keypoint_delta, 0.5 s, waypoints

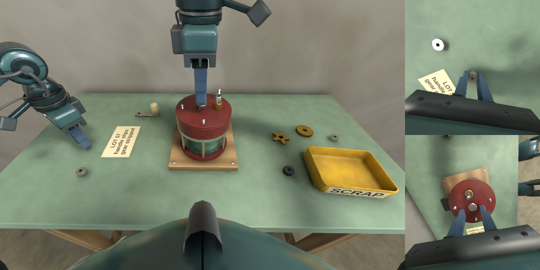R -3 178 296, 0 100 0, -1 0 -100, 34. L -326 331 300, 0 100 1, -81 0 58, 20. Base. Head 0 46. Camera 356, 0 72 70, 100 0 0

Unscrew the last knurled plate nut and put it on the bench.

R500500500 L500510500517500488484500512 B500500500 E500499
